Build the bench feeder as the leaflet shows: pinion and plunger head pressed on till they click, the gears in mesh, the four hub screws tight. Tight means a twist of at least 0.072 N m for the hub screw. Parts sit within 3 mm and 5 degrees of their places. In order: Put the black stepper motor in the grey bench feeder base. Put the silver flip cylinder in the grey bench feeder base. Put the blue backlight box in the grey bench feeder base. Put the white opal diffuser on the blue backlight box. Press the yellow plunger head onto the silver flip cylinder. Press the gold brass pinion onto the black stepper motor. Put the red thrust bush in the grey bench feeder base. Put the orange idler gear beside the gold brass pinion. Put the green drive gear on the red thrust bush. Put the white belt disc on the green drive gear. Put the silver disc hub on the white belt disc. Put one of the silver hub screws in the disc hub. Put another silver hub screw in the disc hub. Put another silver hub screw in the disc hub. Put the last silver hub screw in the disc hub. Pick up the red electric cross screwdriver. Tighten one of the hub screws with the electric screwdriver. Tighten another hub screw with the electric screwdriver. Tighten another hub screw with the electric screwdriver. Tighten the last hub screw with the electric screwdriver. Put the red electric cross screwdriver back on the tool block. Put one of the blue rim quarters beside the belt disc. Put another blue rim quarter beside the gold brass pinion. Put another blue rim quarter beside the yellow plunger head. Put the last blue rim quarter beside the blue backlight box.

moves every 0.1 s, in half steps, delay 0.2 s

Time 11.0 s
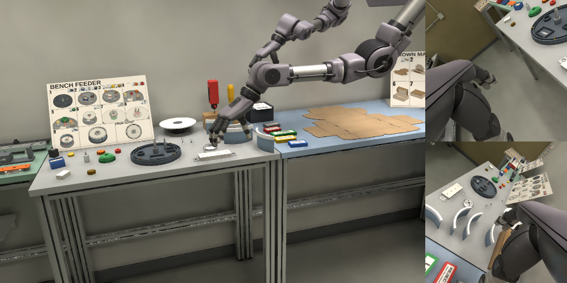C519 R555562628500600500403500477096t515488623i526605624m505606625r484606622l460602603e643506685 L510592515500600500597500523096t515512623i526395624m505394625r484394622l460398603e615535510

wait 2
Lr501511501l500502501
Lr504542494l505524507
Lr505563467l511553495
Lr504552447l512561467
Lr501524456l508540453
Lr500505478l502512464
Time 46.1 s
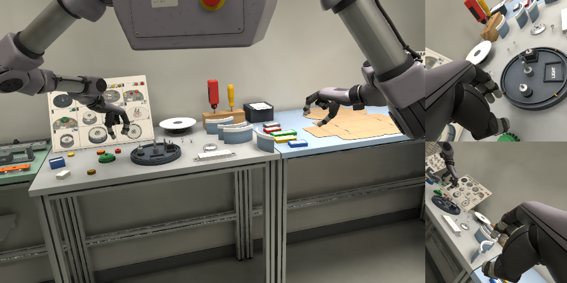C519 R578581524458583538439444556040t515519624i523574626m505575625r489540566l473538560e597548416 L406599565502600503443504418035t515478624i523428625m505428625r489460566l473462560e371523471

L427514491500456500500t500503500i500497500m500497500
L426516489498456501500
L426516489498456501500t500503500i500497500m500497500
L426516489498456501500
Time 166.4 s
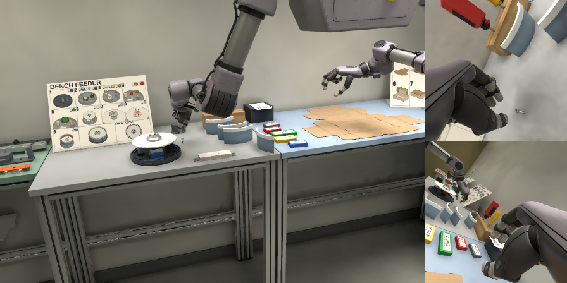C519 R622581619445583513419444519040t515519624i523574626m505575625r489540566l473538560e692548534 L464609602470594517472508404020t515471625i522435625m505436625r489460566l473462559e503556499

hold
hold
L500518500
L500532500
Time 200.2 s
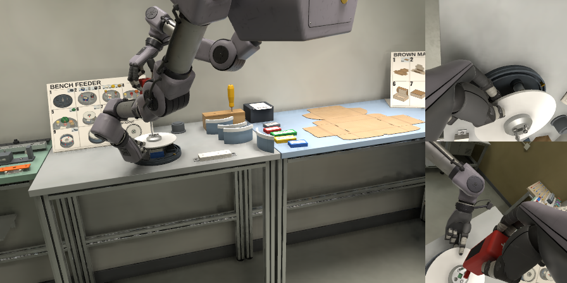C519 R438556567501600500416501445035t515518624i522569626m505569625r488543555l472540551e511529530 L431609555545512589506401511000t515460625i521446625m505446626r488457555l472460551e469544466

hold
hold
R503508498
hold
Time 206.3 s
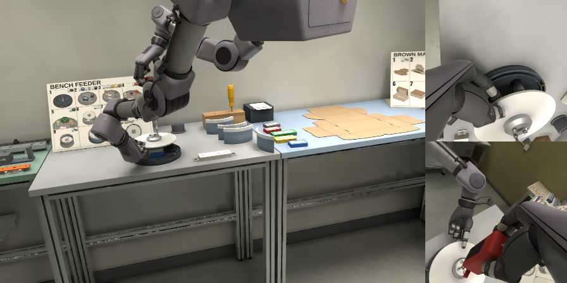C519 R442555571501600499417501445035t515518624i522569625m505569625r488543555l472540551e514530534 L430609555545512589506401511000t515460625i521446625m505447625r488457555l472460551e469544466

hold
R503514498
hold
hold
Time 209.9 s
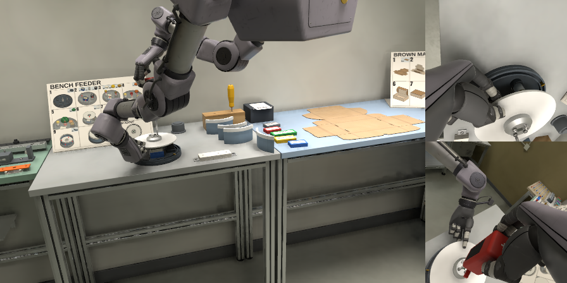C519 R442556571502600499417501445035t515518624i522569625m505569625r488543555l472540551e514531534 L431609555545512589506401511000t515460624i521446625m505447625r488457555l472460551e469544466

R502506499
hold
hold
hold
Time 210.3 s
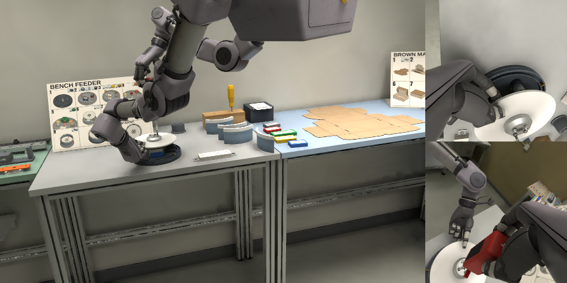C519 R442556571502600499417501445035t515518624i522569625m505569625r488543555l472540551e514531534 L431609555545512589506401511000t515460624i521446625m505447625r488457555l472460551e469544466

hold
hold
Rt509542484
hold
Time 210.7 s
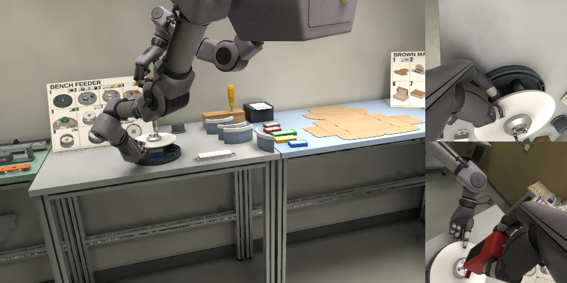C519 R442556571502600499417501444035t512519624i522568625m505570625r488543555l472540551e514531534 L430609555545512589506401511000t515460624i521446625m505447625r488457555l472460551e469544466

hold
hold
hold
R503502498t511542484
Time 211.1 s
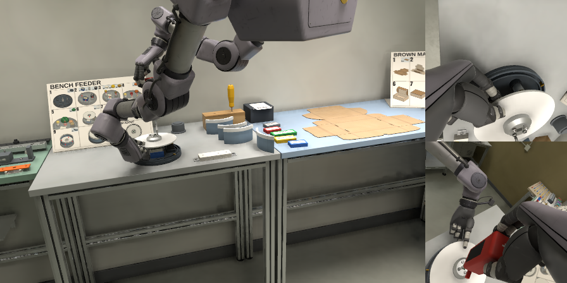C519 R442556571502600499417501444035t512519624i522568625m505570625r488543555l472540551e514531534 L430609555544512589506401511000t515460624i521446625m505447625r488457555l472460551e469543466

R503498498
R502498499500492500500
R500498500500482500500
R500498500500478500500
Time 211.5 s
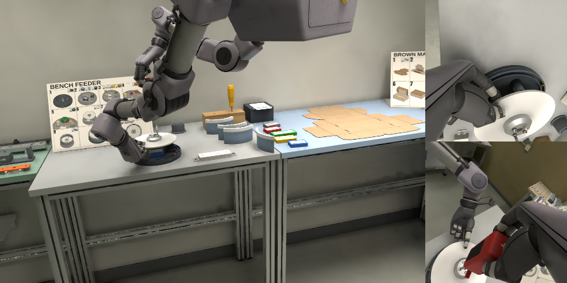C519 R443556571502600499419501442036t515518624i522569625m505569625r488543555l472540551e513530535 L430609555545512589506401511000t515460624i521446625m505447625r488457555l472460551e469543466

R500496500500478500500
R500492500500488500500
R498488501
R496484501500502500500
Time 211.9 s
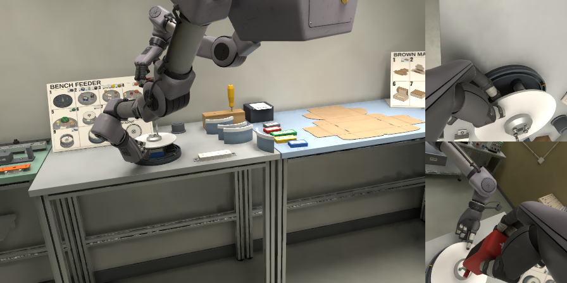C519 R443555571502600499428501431035t518518624i522569625m505569625r488543555l472540551e512527537 L431609555545512589506401511000t515460624i521446625m505447625r488457555l472460551e469544466

R492486499500506500500t503542484m500482493
R480490500502514499500
R468496502503522500500
R468498502503522500500t502542484
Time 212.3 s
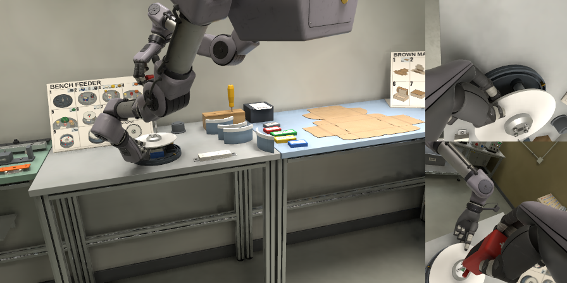C519 R441553571502600499426501433035t519518624i522569626m505568625r488543555l472540551e512526537 L431609555545512589505401511000t515460624i521446625m505447625r488457555l472460551e469544466

R476500501503518500500
R486498501
Lt502479491m500512493
hold
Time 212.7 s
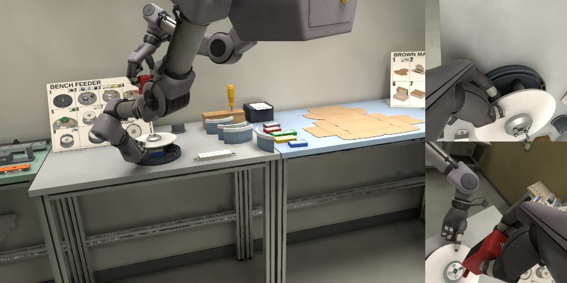C519 R435553571502600500417502445035t517519624i522569626m505569625r488543555l472540551e509524535 L431609555545512589505401511000t515460624i521446625m505447625r488457555l472460551e469544466

Rt502542484
hold
hold
R494500499
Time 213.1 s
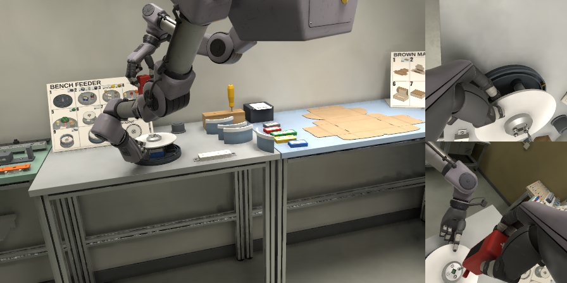C519 R435553571502600500417502445035t516519624i522569625m505569625r488543555l472540551e509524535 L431609555545512589505401511000t515460624i521446625m505447625r488457555l472460551e469544466

R492502499
R493504498
R497504500
R500508500
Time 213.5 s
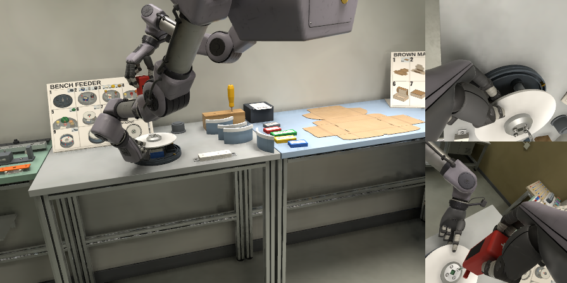C519 R434554571502600500417502445035t515519624i522569625m505569625r488543555l472540551e509524535 L431609555545512589505401511000t515460624i521446625m505447625r488457555l472460551e469544466

R500510500
R500510500
R502514499
hold
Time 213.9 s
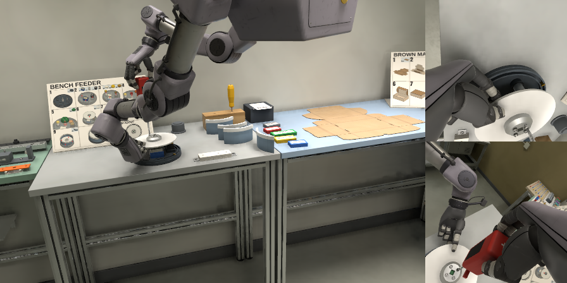C519 R434555571502600501417502445035t515519624i522569625m505569625r488543555l472540551e509524535 L431609555545512589505401511000t515460624i521446625m505447625r488457555l472460551e469544466

hold
R505514496m500480491
hold
hold
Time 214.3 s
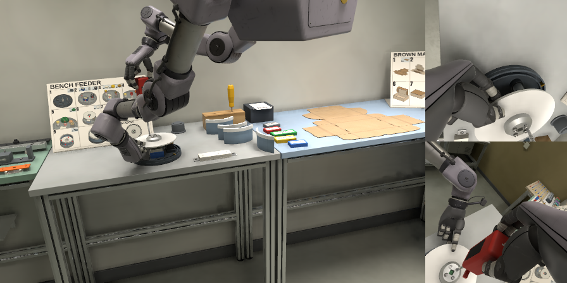C519 R433555571501600501417502445035t514519624i522569625m505570625r488543555l472540551e509524535 L430609555545512589505401511000t515460624i521446625m505447625r488457555l472460551e469543466

Lt504479491i499510496
R503514498
hold
hold
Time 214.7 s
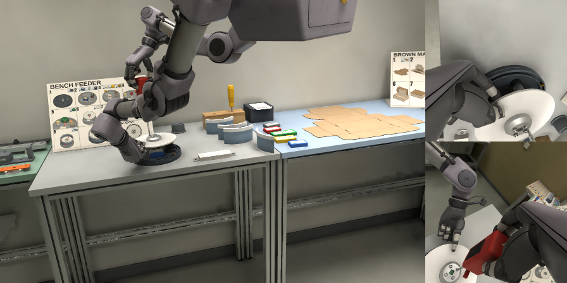C519 R433555571502600501417502445035t514519624i522569625m505570625r488543555l472540551e509524535 L430609555545512589505401511000t515460624i521446625m505447625r488457555l472460551e469544466

hold
hold
hold
hold
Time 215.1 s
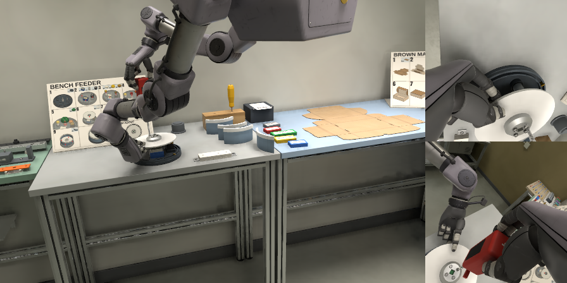C519 R433555571502600501417502445035t514519624i522569625m505570625r488543555l472540551e509524535 L431609555545512589505401511000t515460624i521446625m505447625r488457555l472460551e469544466

hold
hold
hold
hold
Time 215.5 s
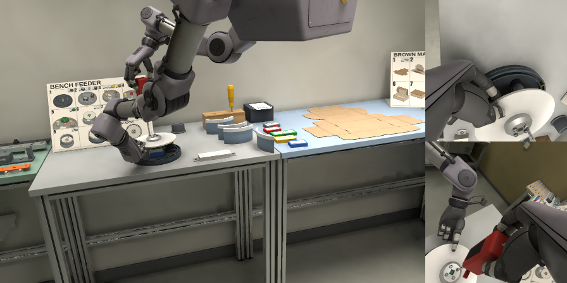C519 R433555571502600501417502445035t514519624i522569625m505570625r488543555l472540551e509524535 L431609555545512589505401511000t515460624i521446625m505447625r488457555l472460551e469544466

hold
R503508498
Rt506541484
hold
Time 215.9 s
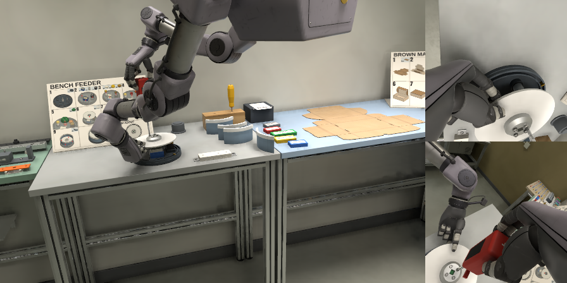C519 R433556571502600501417502445035t514519624i522569625m505570625r488543555l472540551e509524535 L431609555545512589505401511000t515460624i521446625m505447625r488457555l472460551e469544466

hold
hold
hold
hold
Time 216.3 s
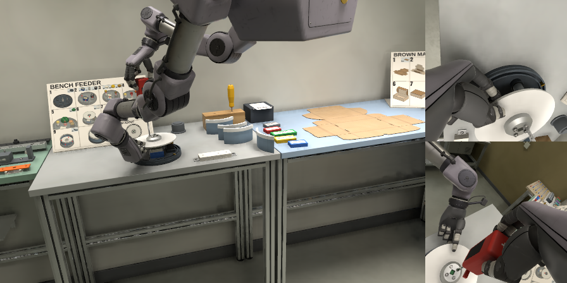C519 R434556571502600501417502445035t515519624i522569625m505569625r488543555l472540551e509524535 L431609555545512589505401511000t515460624i521446625m505447625r488457555l472460551e469544466

hold
hold
hold
hold
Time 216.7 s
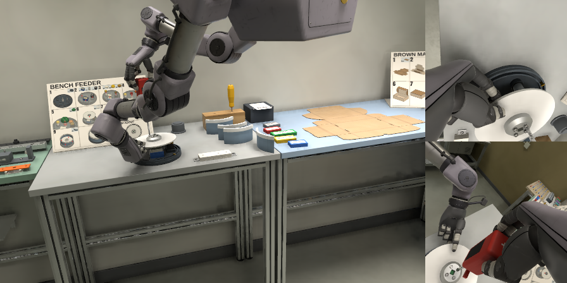C519 R434556571502600501417502445035t515519624i522569625m505569625r488543555l472540551e509524535 L431609555545512589505401511000t515460624i521446625m505447625r488457555l472460551e469544466

Lt502479492m500512494
hold
hold
hold
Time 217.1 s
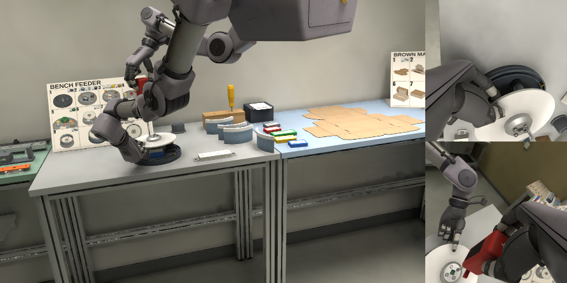C519 R434556571502600501417502445035t515519624i522569625m505569625r488543555l472540551e509524535 L431609555545512589505401511000t515460624i521446625m505447625r488457555l472460551e469544466

hold
hold
hold
hold
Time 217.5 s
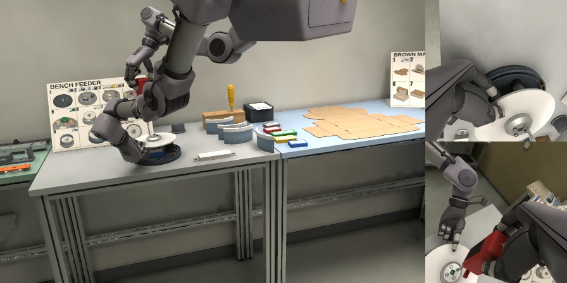C519 R434556571502600501417502445035t515519624i522569625m505569625r488543555l472540551e509524535 L431609555545512589505401511000t515460625i521446625m505447625r488457555l472460551e469544466

hold
hold
hold
hold
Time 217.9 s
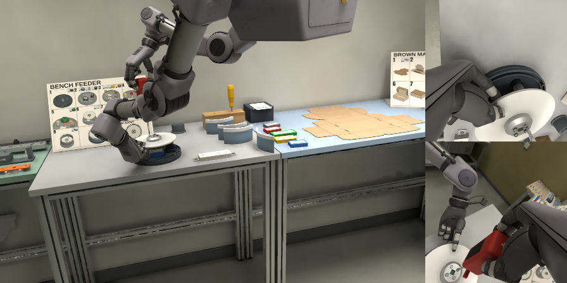C519 R434556571502600501417502445035t515519624i522569625m505569625r488543555l472540551e509524535 L431609555545512589505401511000t515460625i521446625m505447625r488457555l472460551e469544466

hold
hold
hold
R502508499
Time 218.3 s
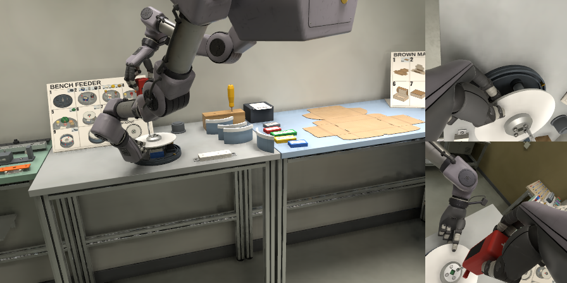C519 R434556571502600501417502445035t515519624i522569625m505569625r488543555l472540551e509524535 L431609555545512589505401511000t515460625i521446625m505447625r488457555l472460551e469544466

hold
hold
hold
hold
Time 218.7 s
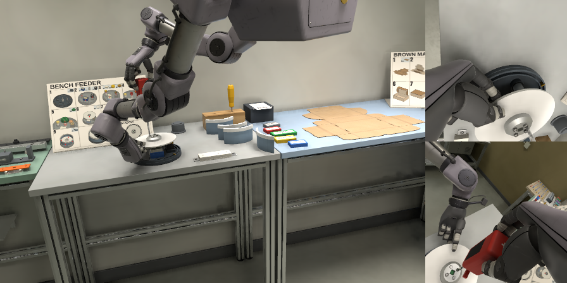C519 R434556571502600501417502445035t515519624i522569625m505569625r488543555l472540551e509524535 L431609555545512589505401511000t515460625i521446625m505447625r488457555l472460551e469544466

hold
R504508499
hold
hold
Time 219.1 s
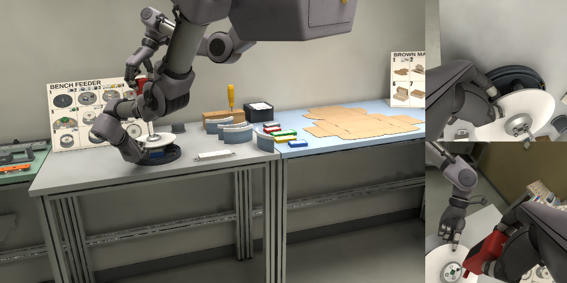C519 R434556571502600501417502445035t515519624i522569625m505569625r488543555l472540551e509524535 L431609555545512589505401511000t515460625i521446625m505447625r488457555l472460551e469544466

hold
hold
hold
hold
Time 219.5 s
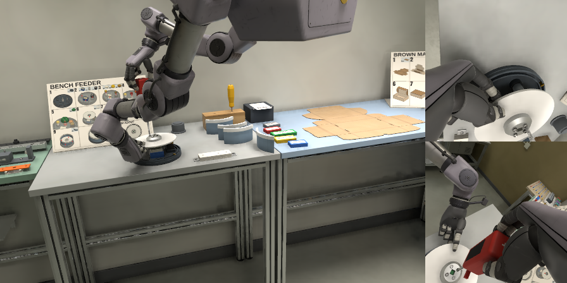C519 R434556571502600501417502444035t512519624i522569625m505570625r488543555l472540551e509524535 L430608555544512589506401511000t515460625i521446625m505447625r488457555l472460551e469543466

Rt510541485i499480494m500478490
hold
hold
Rt513541485i499481494
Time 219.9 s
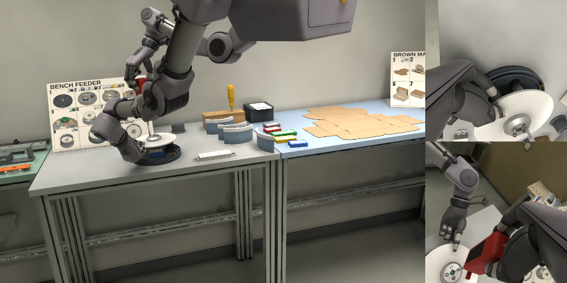C519 R434556571502600501417502444035t510519624i522568625m505571625r488543555l472540551e509524535 L430608555544512589506401511000t515460625i521446625m505447625r488457555l472460551e469543466

hold
R503506498
R503500498
R503498498500498500500t513542485
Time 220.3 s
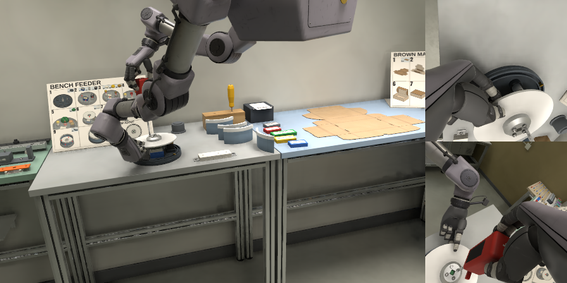C519 R434556571502600501418502443035t511519624i522568625m505571625r488543555l472540551e509524535 L430608556544512589506401510000t515460625i521446625m505446625r488457555l472460551e469543466

R502498499500486500500
R500498500500478500500
R500498500500474500500
R500496500500480500500 Lt502489496i500505498m500506497
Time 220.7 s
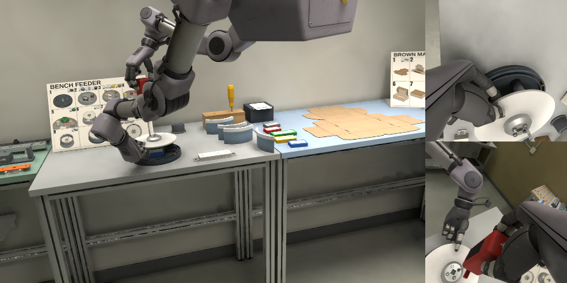C519 R434556571502600501422502437035t517519624i522569626m505569625r488543555l472540551e508523536 L430609555544512589506401511000t515460625i521446625m505446625r488457555l472460551e469543466

R500492500t504542484i499478493m500481491 Lt501500500i500499500m500501500
R500486500 Lt500501500m500499500
R497478500t502541485m500481492 Li500499500
R497478500 Lt500500499i500499500m500499499
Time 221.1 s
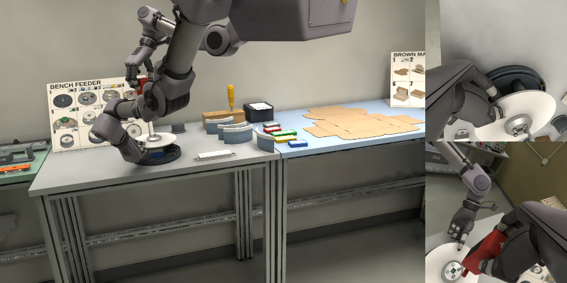C519 R434555571502600501430502429035t520519624i523570626m505568625r488543555l472540551e507519539 L431609555545512589505401511001t515462625i521445625m505446626r488457555l472460551e469544466

Rt501541485 Li500499500m500499500
Lt500504500i500495500m500495500r500500501
Lt500509500i501491501m500492500r500502505l500501504
Lt500509500m500492500r500503506
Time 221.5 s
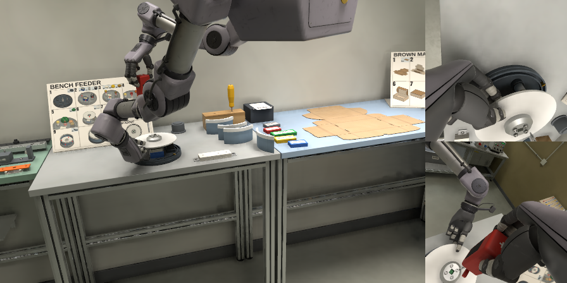C519 R434553571502600501430502429035t519519624i523570626m505569625r488543555l472540551e507518539 L431609555545512589505401511005t515463624i521443625m505443626r488457556l472460551e469544466

Rt501541484 Lt500506499i500495500r500503507l500501504
Lt500502500i500499500m500498500r500501506l500501504
Ll500501504
L500500503l500501503
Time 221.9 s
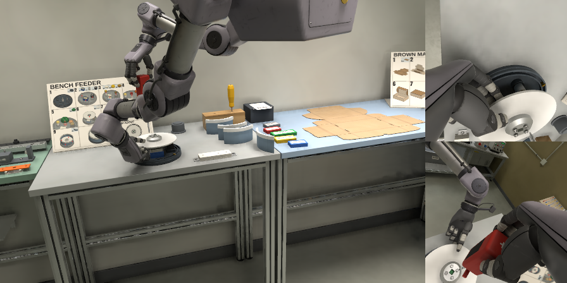C519 R434553571502600501430502429035t517519624i522570626m505569625r488543555l472540551e507518539 L431609555545512589505401511021t515471624i522435625m505436626r489460563l473461556e469544466

Lt500499500r500500501l500501502
hold
hold
R502474506 L489498476
R507450512500502500500 L478496456
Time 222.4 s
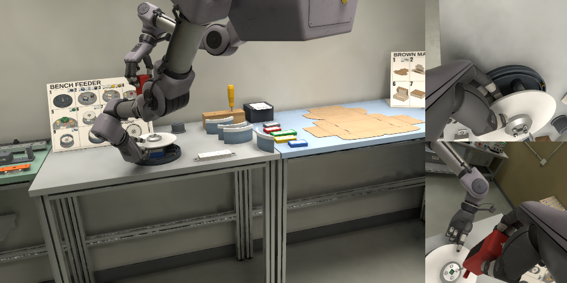C519 R434553571502600501430502429035t516519624i522570626m505569625r488543555l472540551e507518539 L431609555545512589505401511020t515471624i522436626m505436626r489460566l473462559e469543466

R517452522500516500500 L478478452501502502500
R529468538500530500500 L484458459502506506500t500501500i500499500m500499500
R542490554499542498500 L493462465508516524500
R549500566500548500500 L496472465516526541500
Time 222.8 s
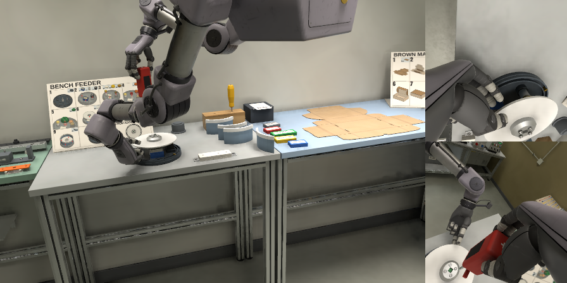C519 R437545574502600501424502435035t516519624i522570626m505569625r488543555l472540551e509520541 L427605547545512588507401510020t515471624i522436626m505436626r489460566l473463559e471549458

R551508566500548500500 L497482464520532548500t500502500i500498500m500498500
R554508570500550500500t503541485m500480491 L498484461521534550500t500501500i500499500m500499500
R550506568500550500500 L499484463520532548500t500503500i500497500m500497500
R550506568502550499500 L498482461520532548500t500501500i500499500m500499500
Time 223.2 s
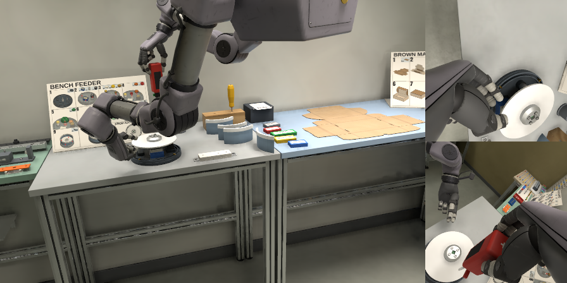C519 R446545586502600500408502462035t516519624i522570626m505569625r488543555l472540551e516526544 L426600540556517581533406498022t515472624i522434626m505434626r489460566l473463559e475553452

R553508568502548499500 L499482460518532549500t500503500i500497500m500497500
R551508566500548500500 L499482460518532549500t501500500i500499500m500500499
R553508568502550499500 L502482460520532548500t500503500i500497500m500497500
R550506568503550500500 L501482462520532548500t500501500i500499500m500499500
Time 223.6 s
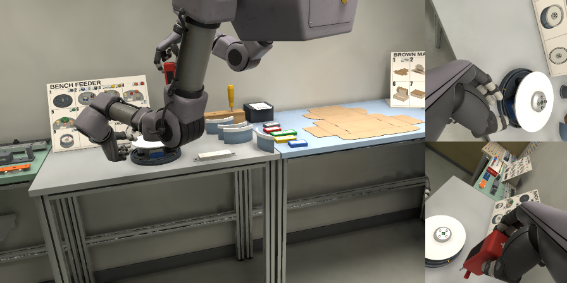C519 R458547601502600499400502498035t515519624i522570626m505570625r488543555l472540551e526533548 L426597530566530569561425474027t515474624i522432626m505432626r489460566l473463559e478557443

R550506568503548500500 L501482462520532548500t500504500i500497500m500496500
R553506568502550499500 L501482459521534550500t500501500i500500499m500499500
R553506568500550500500 L504482459520534548500t500504500i500497500m500497500
R551508569500550500500 L503482458518532549500t500501500i500499500m500499500
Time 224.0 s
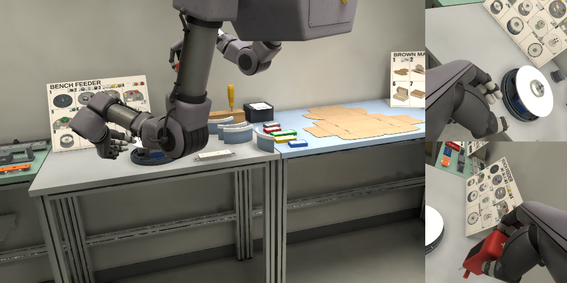C519 R469549616502600499406502535035t515519624i522569626m505570625r488543555l472540551e534536553 L426593521567545558574457448031t515476624i523430626m505430625r489460566l473463559e480560433

R551508569502548499500 L502482460520532548500t500503500i500496500m500497500
R551506566502548499500 L502482460520532548500
R551506566502550499500 L504482459520532548500
R551506566502550499500 L504484459520532548500
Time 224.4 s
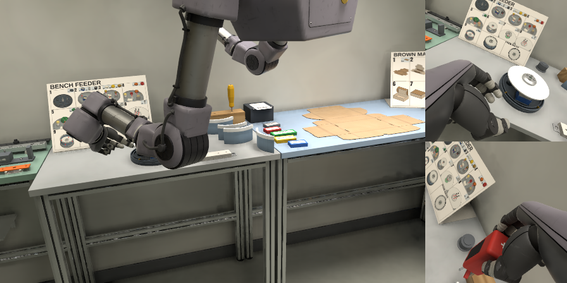C519 R482551633501600498430502571035t515519624i522569626m505570625r488543555l472540551e542536558 L427589511559564549565498424037t515479624i523427625m505427625r489460566l473463559e479560418

R550508568502548499500 L504484459518532549500
R546508563502546499500 L504484459517532548500
R534516547502534499500 L505484458518534547500
R518524524502518499500 L505484458520532548500
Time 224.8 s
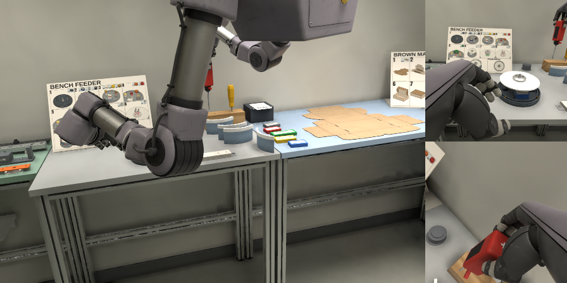C519 R492553645501600498456502590035t515519624i522569626m505570625r488543555l472540551e544534562 L427587503546575547544527414040t515480624i523425625m505426625r489460566l473463559e477559408

R506518508502508499500 L504486456520532548500
L504486456518532547500
R498498501 L503486462516530543500
L503488468514526537500
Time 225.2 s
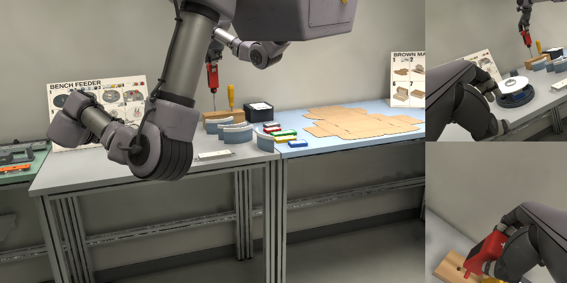C519 R498557652501600498473502596035t515519624i522569626m505570625r488543555l472540551e545533563 L428583492526583550502551414040t515480624i523425625m505426625r489460566l473463559e471552391

L502494480510516523500
hold
hold
hold
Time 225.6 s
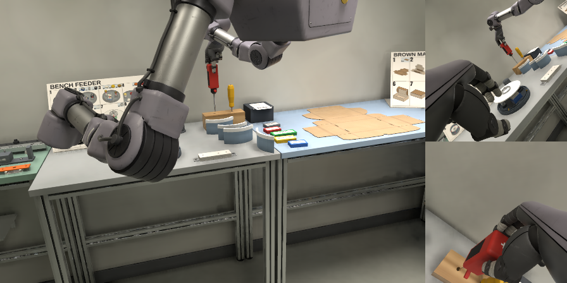C519 R498557652501600499473502596035t515519624i522569626m505570625r488543555l472540551e545533563 L428581486515583554477556420040t515480624i523425625m505426625r489460566l473463559e469548384

R497500500503506500500
R496504501503510500500
R497510500503506500500
R498512501
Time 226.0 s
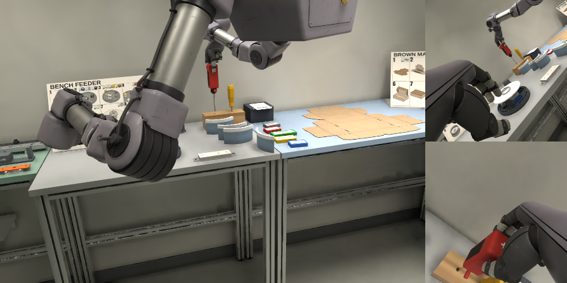C519 R498557652501600500475501597035t515519624i522569626m505570625r488543555l472540551e544533563 L428581486515583554478556420040t515480624i523425625m505426625r489460566l473463559e469548385

R500518500
R500524500i499479493m500479490
R500534500
R500542500
